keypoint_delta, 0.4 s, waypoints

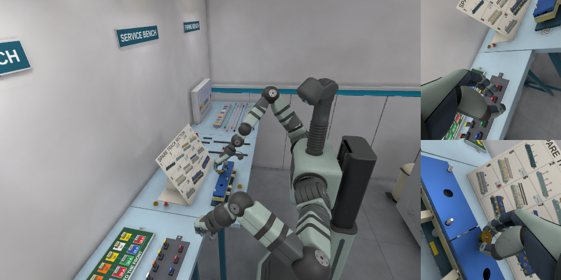R 17 759 1022, 1 100 0, -99 1 -10, 17, tips 12 24 104, 20 55 105, 6 53 105, -8 35 47. L -52 690 552, 0 100 0, 76 0 -65, 24, tips 13 -21 104, 19 -57 105, 5 -57 105, -8 -34 55. Base. Camera 842, -3 48 88, 100 6 0

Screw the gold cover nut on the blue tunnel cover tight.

R499499498478501483519500521t503520493i499492498m499491497r500499501 L500500500503501496496501502t500500500i500500500m500500499r500500500 B500500500
